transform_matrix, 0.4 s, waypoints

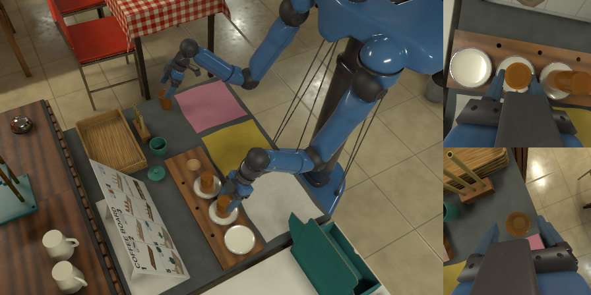R 565 -376 914, 49 -10 -87, -21 -98 0, 83. L 589 217 889, 50 2 -87, 0 -100 -3, 51. Base. Camera 949 785 2130, -30 -51 -81, -88 47 3
right matrix: 0.849 -0.206 0.487 0.565 -0.178 -0.979 -0.104 -0.376 0.498 0.001 -0.867 0.914; gripper: 0.083
left matrix: 0.866 -0.002 0.500 0.589 -0.017 -1.000 0.024 0.217 0.500 -0.029 -0.866 0.889; gripper: 0.051
base: 0.000 0.000 0.000

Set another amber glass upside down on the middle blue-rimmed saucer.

left matrix: 0.866 -0.002 0.501 0.589 -0.017 -1.000 0.024 0.216 0.500 -0.029 -0.865 0.885; gripper: 0.046
